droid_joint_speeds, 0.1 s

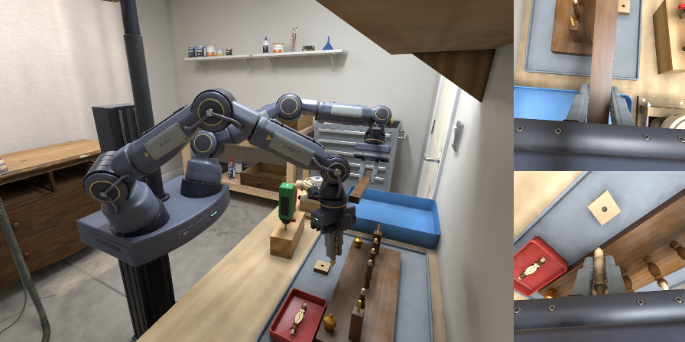R joints -33 68 -20 58 -7 59 59, 609 13 107, 11 -7 -99, 54 84 0, 15. L joints 17 59 0 30 9 94 73, 636 324 204, -1 -49 -87, -100 1 1, 25. Torso joints 581. Base. Camera 722 -597 542, -46 82 -33, 88 48 -1

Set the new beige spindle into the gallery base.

[0.29, -0.01, 0.20, -0.15, -0.12, 0.01, -0.85, 1.00, 0.00, 0.00, 0.00, 0.00, 0.00, 0.00, 0.00, 0.91, 0.000, 0.000, 0.000, 0.00]
